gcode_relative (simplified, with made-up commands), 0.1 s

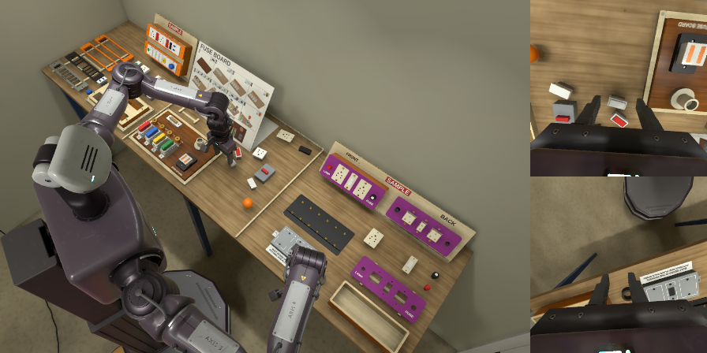R 416 -341 131, 0 0 -100, 0 100 0, 32. L 493 254 96, -1 0 -100, -25 97 0, 61. Base. Camera 167 -528 1270, 30 44 -85, 84 -55 0

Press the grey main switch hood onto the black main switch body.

T2 G91 G1 X19.3 Y-17.6 Z-0.1
